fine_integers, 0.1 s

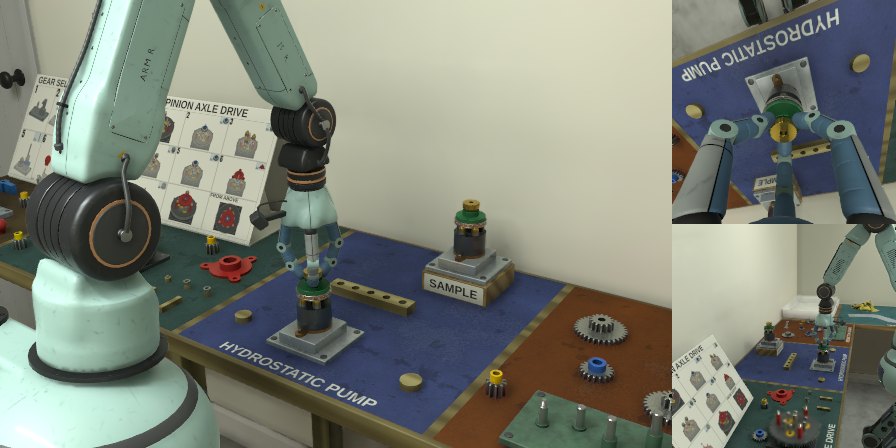R 334 -35 126, 1 0 -100, 74 68 0, 24, tips 0 -20 147, 16 10 147, -17 11 146. Base. Camera -508 -736 657, 73 57 -38, 60 -80 -3
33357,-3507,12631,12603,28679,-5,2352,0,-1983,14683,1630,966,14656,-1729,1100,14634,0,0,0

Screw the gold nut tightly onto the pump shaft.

33448,-3507,12634,18866,25061,83,884,0,-587,14075,-30,-6,13788,-211,83,13785,-9,-10,0
